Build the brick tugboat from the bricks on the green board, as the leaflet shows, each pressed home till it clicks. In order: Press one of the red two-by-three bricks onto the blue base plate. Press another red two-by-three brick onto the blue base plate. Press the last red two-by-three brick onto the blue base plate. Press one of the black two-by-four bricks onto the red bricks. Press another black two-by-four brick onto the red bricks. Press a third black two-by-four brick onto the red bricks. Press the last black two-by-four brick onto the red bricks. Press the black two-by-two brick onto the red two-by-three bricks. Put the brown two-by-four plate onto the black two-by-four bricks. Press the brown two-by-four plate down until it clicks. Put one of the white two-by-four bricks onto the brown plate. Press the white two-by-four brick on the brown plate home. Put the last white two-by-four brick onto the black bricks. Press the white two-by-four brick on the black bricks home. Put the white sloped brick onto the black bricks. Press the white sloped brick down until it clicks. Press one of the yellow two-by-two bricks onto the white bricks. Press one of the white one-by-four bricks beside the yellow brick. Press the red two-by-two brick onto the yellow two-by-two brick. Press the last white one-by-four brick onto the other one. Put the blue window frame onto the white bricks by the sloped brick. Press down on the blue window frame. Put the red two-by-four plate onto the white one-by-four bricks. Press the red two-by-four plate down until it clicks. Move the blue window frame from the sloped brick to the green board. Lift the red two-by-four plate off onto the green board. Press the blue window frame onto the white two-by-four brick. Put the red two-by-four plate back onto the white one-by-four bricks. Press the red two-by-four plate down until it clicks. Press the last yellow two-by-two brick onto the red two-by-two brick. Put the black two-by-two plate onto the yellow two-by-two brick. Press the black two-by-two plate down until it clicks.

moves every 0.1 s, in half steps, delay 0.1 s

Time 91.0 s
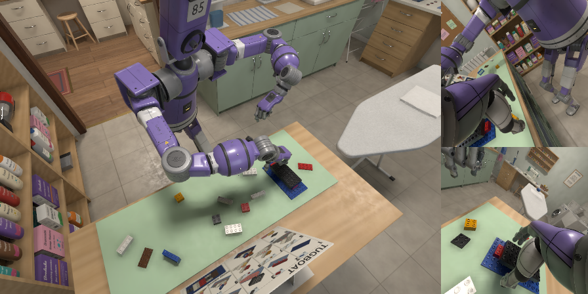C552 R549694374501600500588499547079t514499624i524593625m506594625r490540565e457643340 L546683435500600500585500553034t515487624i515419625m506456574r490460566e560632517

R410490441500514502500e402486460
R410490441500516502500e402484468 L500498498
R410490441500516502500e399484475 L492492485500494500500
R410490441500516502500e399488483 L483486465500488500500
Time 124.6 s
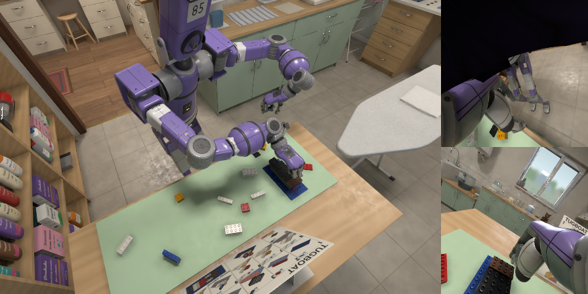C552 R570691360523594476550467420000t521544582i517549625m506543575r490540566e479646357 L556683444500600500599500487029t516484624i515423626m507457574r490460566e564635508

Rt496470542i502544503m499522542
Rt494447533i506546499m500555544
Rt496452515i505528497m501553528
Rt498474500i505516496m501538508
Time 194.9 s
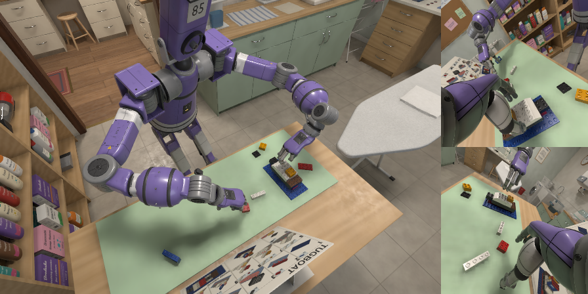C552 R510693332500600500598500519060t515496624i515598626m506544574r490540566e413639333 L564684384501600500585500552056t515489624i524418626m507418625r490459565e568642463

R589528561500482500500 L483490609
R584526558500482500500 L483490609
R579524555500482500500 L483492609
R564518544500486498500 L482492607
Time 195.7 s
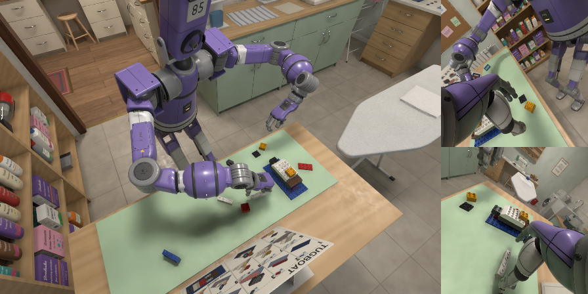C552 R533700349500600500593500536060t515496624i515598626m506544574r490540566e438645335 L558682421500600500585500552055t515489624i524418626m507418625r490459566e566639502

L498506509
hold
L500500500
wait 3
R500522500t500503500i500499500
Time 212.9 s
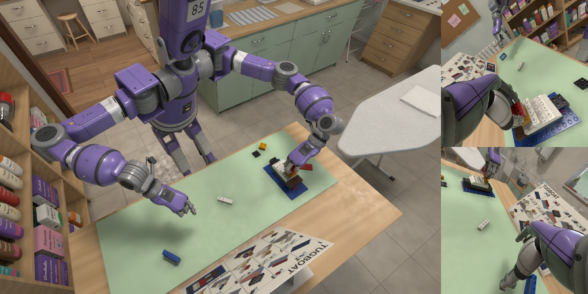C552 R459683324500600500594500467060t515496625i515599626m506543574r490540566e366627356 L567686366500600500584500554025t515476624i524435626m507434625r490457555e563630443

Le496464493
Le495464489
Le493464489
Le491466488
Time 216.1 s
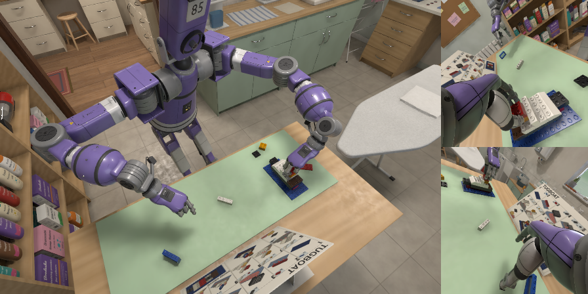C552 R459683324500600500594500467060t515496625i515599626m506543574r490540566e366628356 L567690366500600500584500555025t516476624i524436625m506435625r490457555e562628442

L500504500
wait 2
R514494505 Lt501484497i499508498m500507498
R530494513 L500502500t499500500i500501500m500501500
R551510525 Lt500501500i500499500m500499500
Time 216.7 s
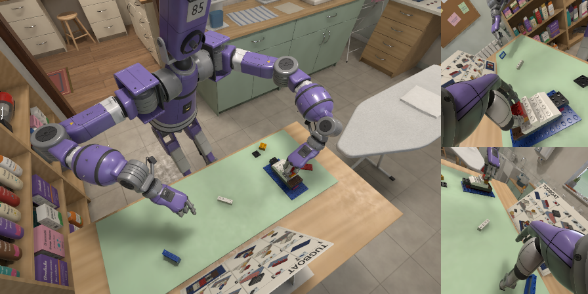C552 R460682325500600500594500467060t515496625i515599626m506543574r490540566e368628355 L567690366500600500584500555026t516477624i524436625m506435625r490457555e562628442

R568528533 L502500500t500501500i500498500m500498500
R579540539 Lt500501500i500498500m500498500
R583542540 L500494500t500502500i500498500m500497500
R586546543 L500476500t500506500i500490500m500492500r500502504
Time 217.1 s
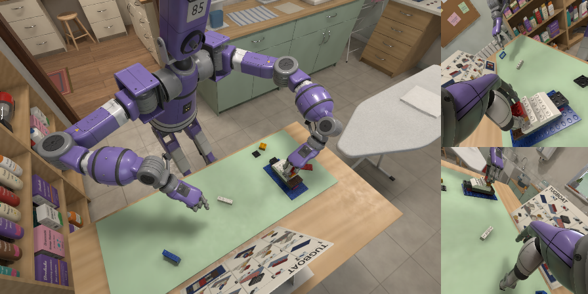C552 R474688331500600500594500467060t515496625i515599626m506543574r490540566e379632345 L567690366500600500584500555031t516479624i525433626m506432625r490457555e562628442

R584544542e583524453 L503456505500498500500i499490500m500491500r500503506
R580542541 L514456534500486500500t500503500r500502507
R572536534 L526468566500474500500r500501506
R557532532 L536484590500466500500r500500504
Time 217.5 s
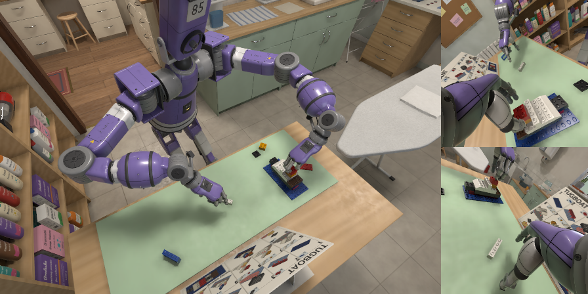C552 R491697340500600500594500467060t515496625i515599626m506543574r490540566e396637337 L569682370500600500580499560046t516484624i524423626m506423625r490459562e566622452

R540520521 L537492596500464500500r500500503
R521510511 L538498598500462502500
L538498600500462502500e506486620
L540500599500462500500
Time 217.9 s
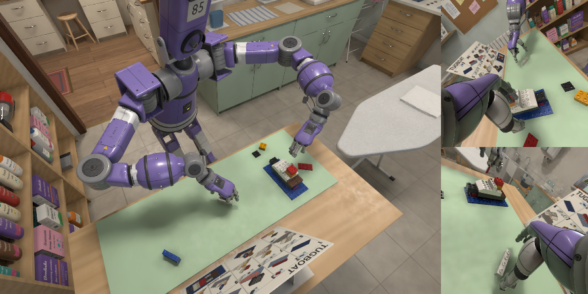C552 R498700343500600500594500467060t515496625i515599626m506543574r490540566e402640335 L577681390500600500562500579046t516484624i524423626m506423625r490460566e570620478

L539498596500462500500
L540498599500462500500
L538498598500462502500
L537500594500464502500
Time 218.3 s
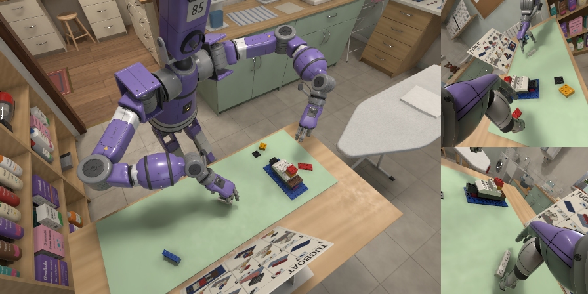C552 R498700343500600500594500467060t515496625i515599626m506543574r490540566e402640335 L585680410501600500538500592046t516484624i524423626m506423625r490459566e567620500

L535502586500466500500e474510580
L528510567500474500500
L518516541500484500500
L509514519
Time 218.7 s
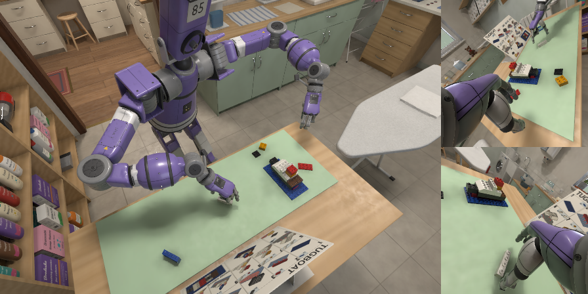C552 R498700343500600500594500467060t515496625i515599626m506543574r490540566e402640335 L591682427500600499517501599046t516484624i524423626m506423625r490459566e562623513

L503506505502498500500
hold
hold
R500522500t500502500i499498500
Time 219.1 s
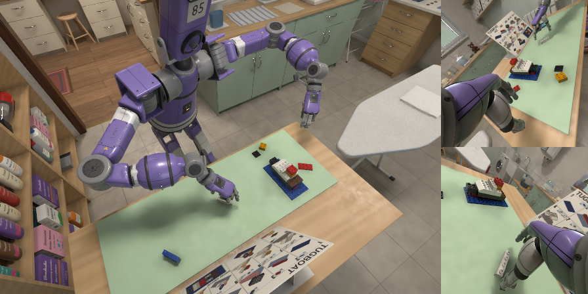C552 R498700343500600500594500467060t515496625i515599626m506543574r490540566e402640335 L592683427500600500516500599046t516484624i524423626m506423625r490459566e562623513

R500542502t500504500i499496500
R500552502i500496500
R500544500500498500500t500503500i500497500e506512501
R498528500t500503500i500497500
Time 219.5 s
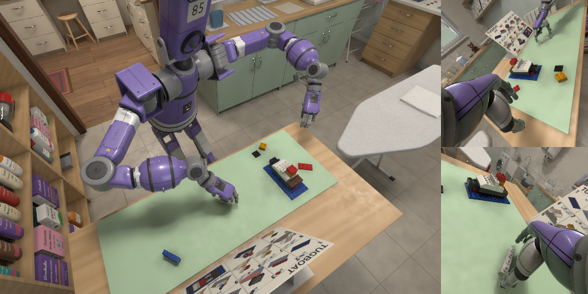C552 R498708344500600500594500467054t515499625i515594626m506543574r490540566e403644336 L592683427500600500516500599046t516484624i524423626m506423625r490459566e562623513

Rt500503500i500497500
Rt500503500i500497500
R500500500t500503500i500497500
Rt500503500i500497500
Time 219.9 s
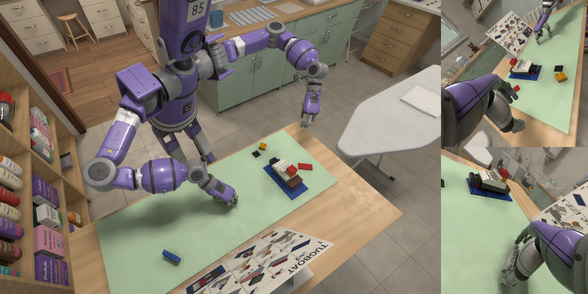C552 R498711344500600500595500468045t515505625i515588626m506543574r490540566e403644336 L592683427500600500516500599046t516484624i524423626m506423625r490459566e562623513

Rt500503500i500497500
Rt500503500i500497500
Rt500503500i500497500
Rt500503500i500497500
Ri500496500
Rt500503500
Rt500499500i500501500
Rt501511499i501490499m500500499r500500499
Rt501522497i502478497m500500497r500500497
Rt502530495i503470495
Rm500500497r500500497
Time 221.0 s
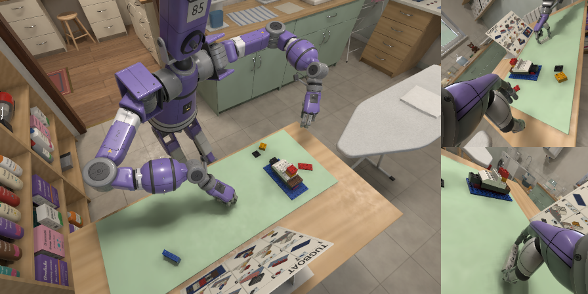C552 R498711344500600500595500468038t515510624i515583625m506544572r490540564e403644336 L592683427500600500516500599046t516484624i524423626m506423625r490459566e562623513

R502496500t502532494i503468493m500500497r500500497
R502476501m500500497
R509456504500496500500m500500497r500500497
R536446514500486500500
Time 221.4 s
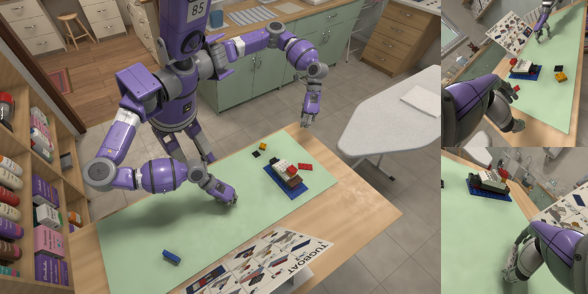C552 R499707344500600500595500468037t515510625i516583625m506544568r490540561e404642335 L592683427500600500516500599046t516484624i524423626m506423625r490459566e562623513

R566450527500474500500m500500497r500501497
R587454537500468500500
R594458539500464500500m500500497r500501498e591480486
R594458541500464500500
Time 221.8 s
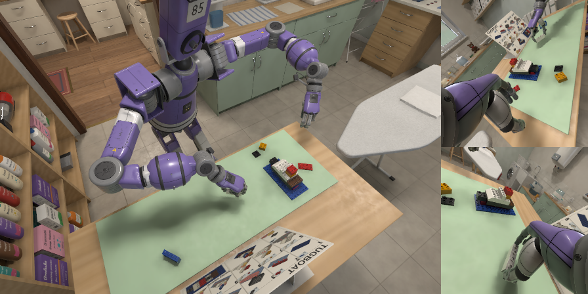C552 R512698349500600500599500485037t515510625i516583625m506544565r490541557e419640332 L592683427500600500516500599046t516484624i524423626m506423625r490459566e562623513

R597456543500462500500
R597458543500462500500t503532494m500501499r500501499
R594458539500464500500
R594458539500464498500
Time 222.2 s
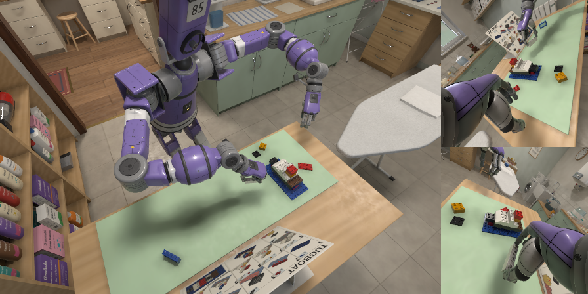C552 R532689358499600500599501512038t515510625i516583625m506544563r490542556e439636333 L592683427500600500516500599046t516484624i524423626m506423625r490459566e562623513

R594458541501462498500
R594460541500464500500
R594460541500464500500e606484547
R590474540500466498500
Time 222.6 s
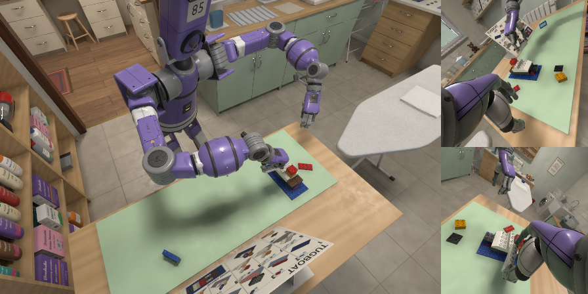C552 R551680366499600500593501537038t515510625i516582625m506545563r490543556e461634341 L592683427500600500516500599046t516484624i524423626m506423625r490459566e562623513

R578492533500470498500
R550520521500480498500
R522534507
R501530498
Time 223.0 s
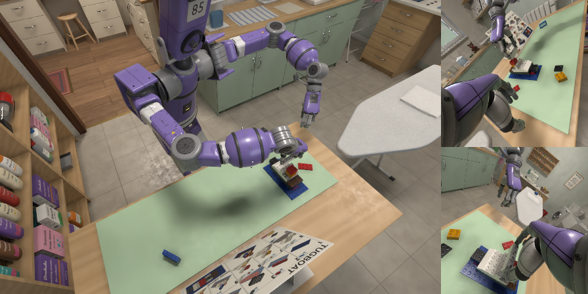C552 R565681372500600500584500554038t515510625i516582625m506545563r490543556e473636349 L592683427500600500516500599046t516484624i524423626m506423625r490459566e562623513

hold
Rt504532493
hold
hold
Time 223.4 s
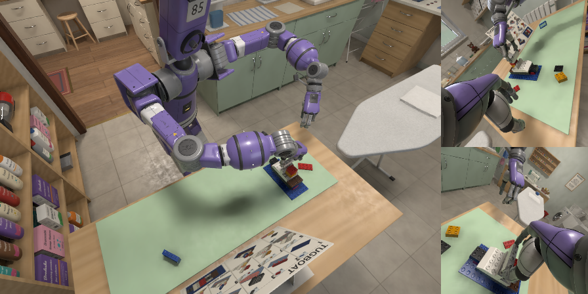C552 R564683372500600500584500553038t516511625i516583625m506545563r490543556e472637349 L592683427500600500516500599046t516484624i524423626m506423625r490459566e562623513

hold
R500500500
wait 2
R500506498
R501512494
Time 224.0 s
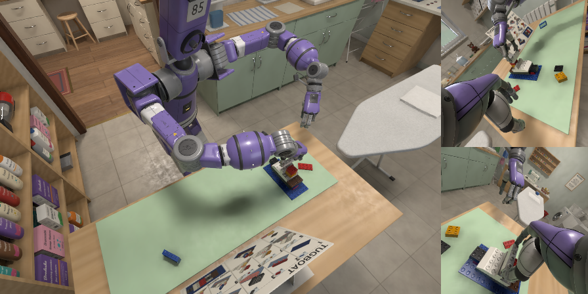C552 R564683372500600500585500553038t517511624i516583625m506545563r490543556e472637349 L592683427500600500516500599046t516484624i524423626m506423625r490459566e562623513

R501522494
R499526496500498500500
R500524498t501531494
R503514495
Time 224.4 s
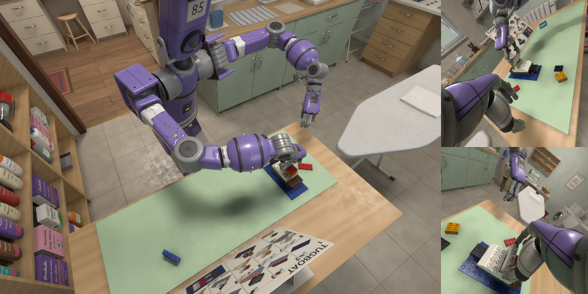C552 R564688371500600500584500554038t517511624i516583625m506545563r490543556e472640349 L592683427500600500516500599046t516484624i524423626m506423625r490459566e562623513

R503508497
hold
R503502503
R507502504
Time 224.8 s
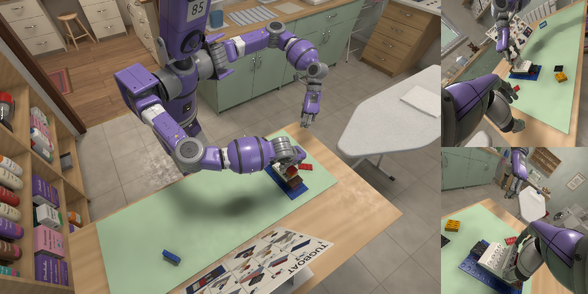C552 R565689371500600500584500554038t516511624i516583625m506545563r490543556e473640350 L592683427500600500516500599046t516484624i524423626m506423625r490459566e562623513

hold
hold
R498502499
hold
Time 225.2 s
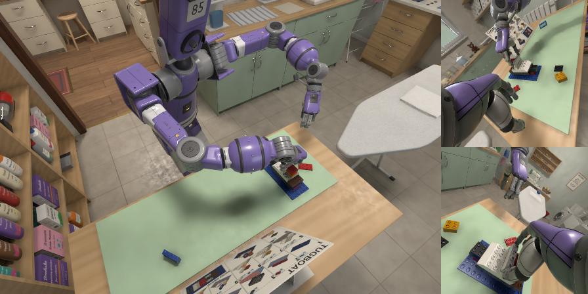C552 R566689371500600500584500554038t516511624i516583625m506545563r490543556e473641350 L592683427500600500516500599046t516484624i524423626m506423625r490459566e562623513

R498508499
R498514499
R498520499
R498526499
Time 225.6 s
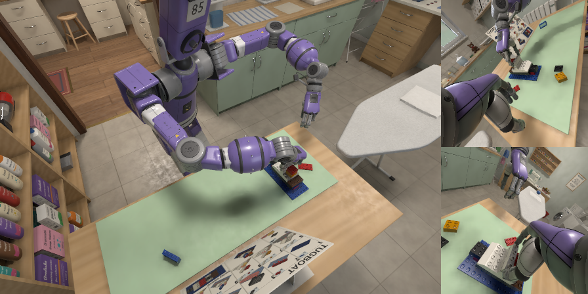C552 R565690371501600500584499554038t516511624i516583625m506545563r490543556e473641350 L592683427500600500516500599046t516484624i524423626m506423625r490459566e562623513

R500522498
R498520499e502500500
R498512499
R497504497
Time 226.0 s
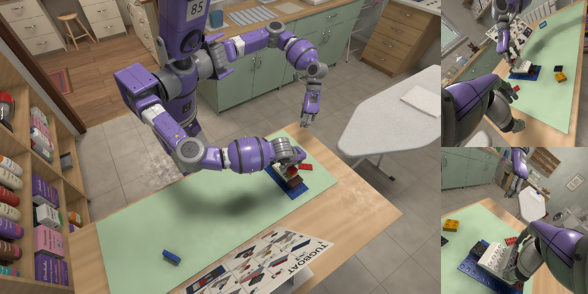C552 R565690371501600500584499554038t516510624i515582625m506545563r490543556e473640350 L592683427500600500516500599046t516484624i524423626m506423625r490459566e562623513

hold
hold
hold
hold
R500504498t501524496i502476496
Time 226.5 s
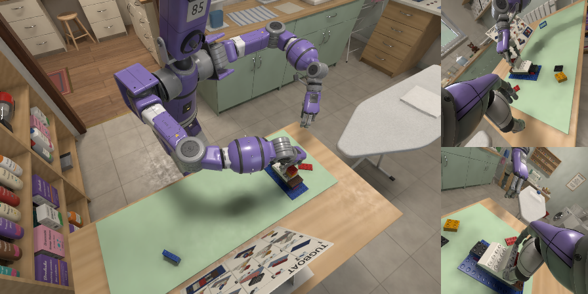C552 R565690371500600500584500554039t516510624i516583625m506545563r490543556e473640350 L592683427500600500516500599046t516484624i524423626m506423625r490459566e562623513

Rt500508500i500492500
R500502498t500499500i500501500
R500500498t500499500i500501500
Rt500498500i500501500
R500494500t500498500i500501500
R498476500t500494500i500505500m500500502r500499502
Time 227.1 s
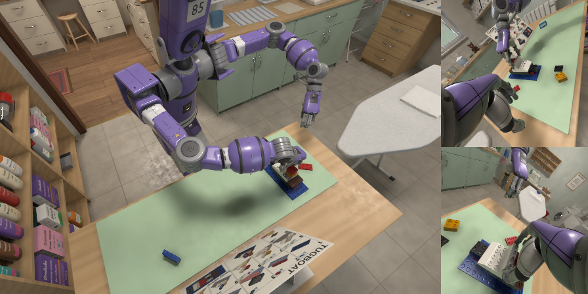C552 R565690371500600500584500554042t516508624i516586625m506545563r490543556e473640350 L592683427500600500516500599046t516484624i524423626m506423625r490459566e562623513

R491456496500502500500t500490500i500511500m500499506r500499505
R465458475500508500500t499488500i499513500m500498507r500498506
R438476455500516500500t499492500i499507500m500499507r500498506
R416496440500522502500i500502500m500500505r500499505e410492443
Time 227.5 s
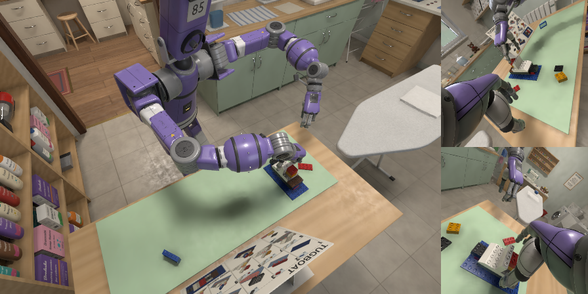C552 R559683366500600500587500549060t515495624i515599625m506543570r490540562e466637344 L592683427500600500516500599046t516484624i524423626m506423625r490459566e562623513

R409506437500522502500e401494447
R407510436500522500500t500501500m500501502r500500502e397496455
R409512437500522500500r500500501e397500465
R406512434500524502500m500500501e397500473
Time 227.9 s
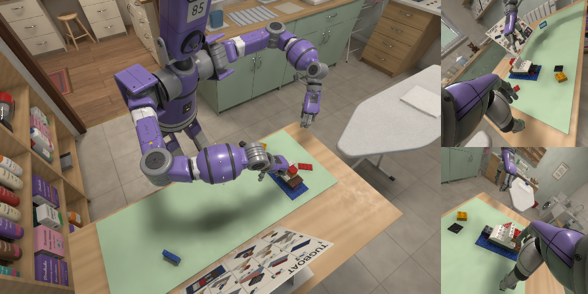C552 R540684353501600499594500535060t515495624i515598626m506544574r490540566e445636335 L592683427500600500516500599046t516484624i524423626m506423625r490459566e562623513

R406512434502524501500e399500481
R409510435502522501500
R407512436500522502500
R409512435500522500500
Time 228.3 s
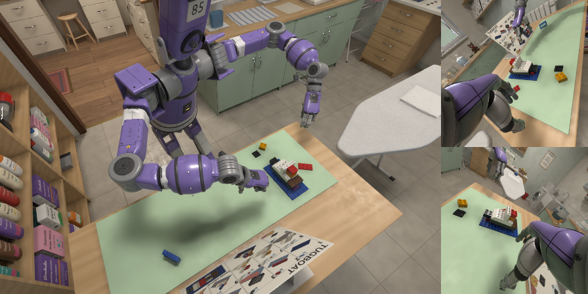C552 R521686340500600500598500519060t515496624i515598626m506543574r490540566e424636332 L592683427500600500516500599046t516484624i524423626m506423625r490459566e562623513

R409510435500522500500
R409512435500524502500
R407512436500524502500e413490516
R407512436500524500500e416488520
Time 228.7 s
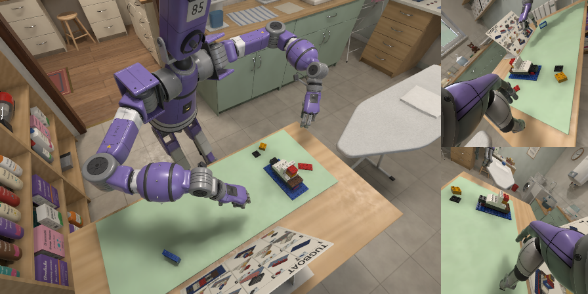C552 R502689327500600500600500502060t515496624i515598626m506543574r490540566e405636334 L592683427500600500516500599046t516484624i524423626m506423625r490459566e562623513

R407510436500522500500e421486523
R409512437500522502500
R409510435498522500500
R411512437500522500500
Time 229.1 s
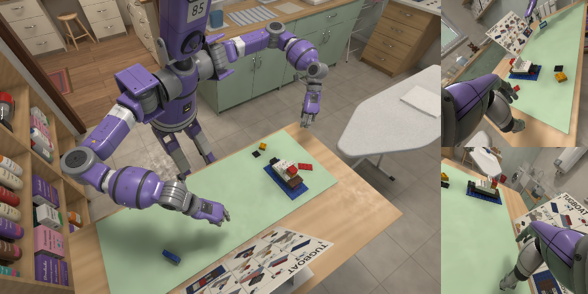C552 R481691312500600500599500484060t515496624i515598626m506543574r490540566e390634339 L592683427500600500516500599046t516484624i524423626m506423625r490459566e562623513

R406512434500524502500
R409510435500524502500
R409512437500522500500
R411510439500522500500
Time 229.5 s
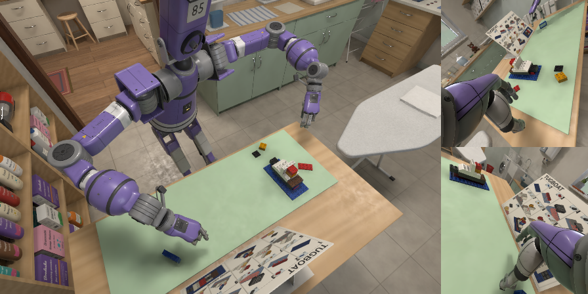C552 R465693301500600500595500470060t515496624i515598626m506543574r490540566e380632345 L592683427500600500516500599046t516484624i524423626m506423625r490459566e562623513

R419510443500520500500
R433508452498516500500
R453506468498512500500
R475502483
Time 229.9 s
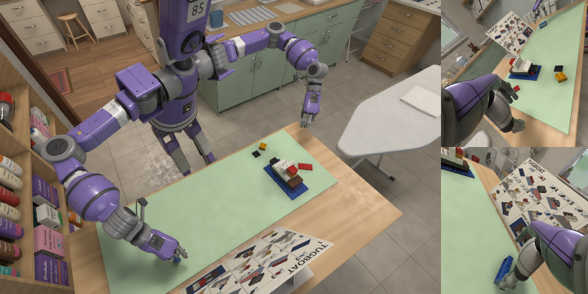C552 R451695291500600500591500459060t515496624i515598626m506543574r490540566e375631348 L592683427500600500516500599046t516484624i524423626m506423625r490459566e562623513

hold
hold
hold
hold
R500522500t500503500i500498500
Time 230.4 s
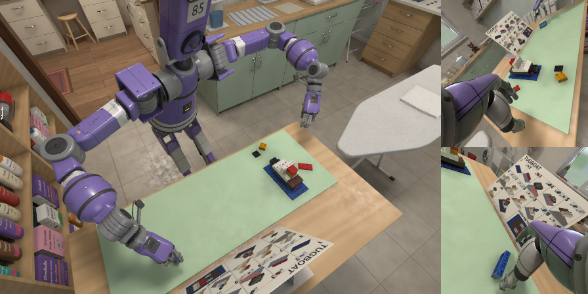C552 R449695290500600500591500458060t515496624i515598626m506543574r490540566e375631349 L592683427500600500516500599046t516484624i524423626m506423625r490459566e562623513

R500546500502502500500t500505500i500495500
R500556500t500505500
R500550500t500505500i500496500
R500530500t500505500i500496500
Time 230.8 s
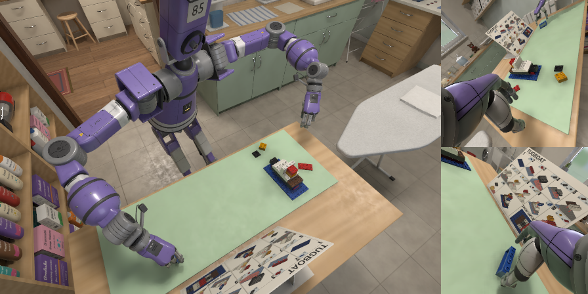C552 R449704290500600501590500457052t515501624i515593626m506543574r490540566e377633347 L592683427500600500516500599046t516484624i524423626m506423625r490459566e562623513

Rt500505500i500496500
Rt500505500i500496500
Rt500504500i500496500
Rt500504500i500496500
Rt500504500i500496500
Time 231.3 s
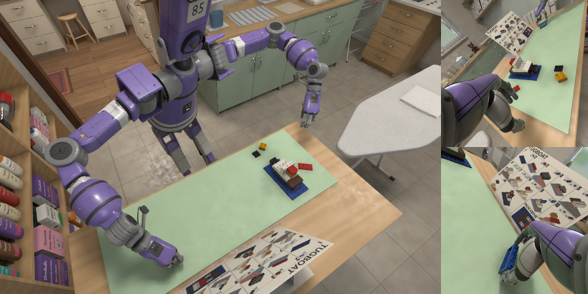C552 R449706290500600500590500457041t515509624i515586626m506543574r490540566e377633347 L592683427500600500516500599046t516484624i524423626m506423625r490459566e562623513

Rt500504500i500496500
Ri500496500
Rt501515499i501485499m500500497r500500498
Rt502527496i502474496r500500497
Rt502530495i502470495m500500497r500500497
Rt502532494i503469494m500500497r500500497
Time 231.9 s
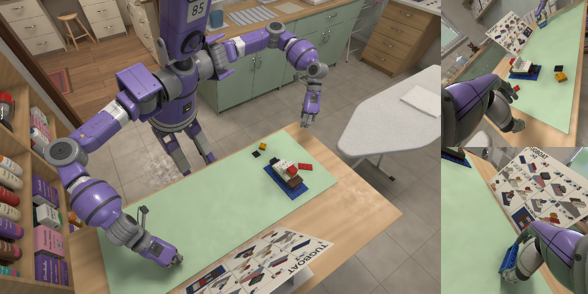C552 R449706290500600500590500457037t515511624i515584625m506544571r490540563e377633347 L592683427500600500516500599046t516484624i524423626m506423625r490459566e562623513

Ri503469494m500500497r500500497
Rm500500497r500500497
R500498500m500500497r500500497
R502478501
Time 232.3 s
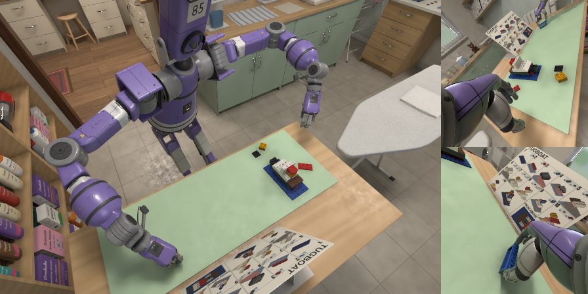C552 R449706290500600500590500457037t514511625i515583625m506544568r490540559e377633347 L592683427500600500516500599046t516484624i524423626m506423625r490459566e562623513

R508458506500498500500m500500497r500501498
R535452525500490500500
R560464545500484502500m500500497r500501498
R580470559500480500500
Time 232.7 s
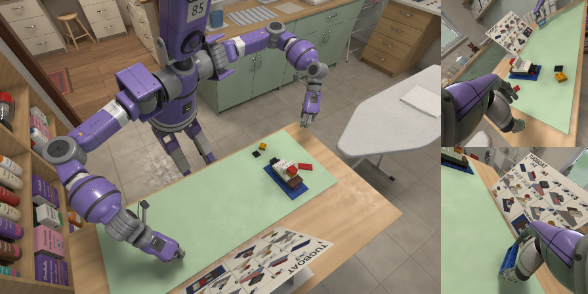C552 R456698295500600500593500463037t514511625i515583625m506544564r490541557e377632347 L592683427500600500516500599046t516484624i524423626m506423625r490459566e562623513

R585476564500478500500e524500482
R588476566500478500500t503532493m500501499r500502499e534500478
R589476565500478500500e543502473
R588478566502478500500e547504472
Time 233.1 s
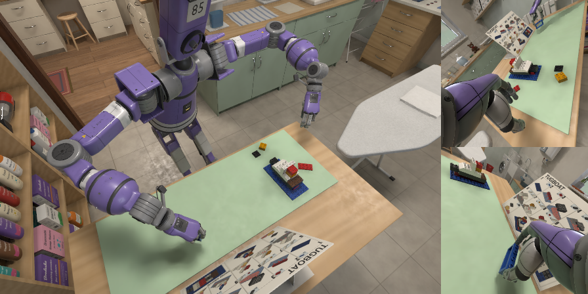C552 R473693308499600500597500477037t515512624i515584625m506544563r490543556e384633343 L592683427500600500516500599046t516484624i524423626m506423625r490459566e562623513

R588478566502478500500
R585478564500478500500
R588478566500478498500
R585478564500478500500
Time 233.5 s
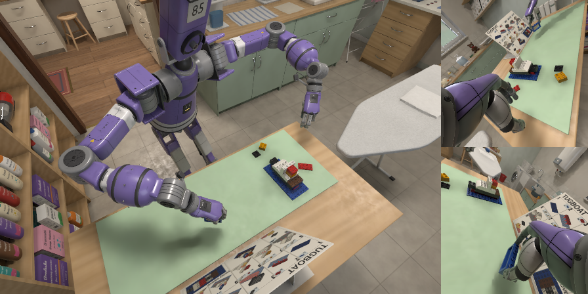C552 R491688321500600500600500492037t515512624i515584625m506545563r490543555e395634337 L592683427500600500516500599046t516484624i524423626m506423625r490459566e562623513

R588476567502478500500
R588476566502478500500
R585480564500478498500e580494483
R585478564500478498500
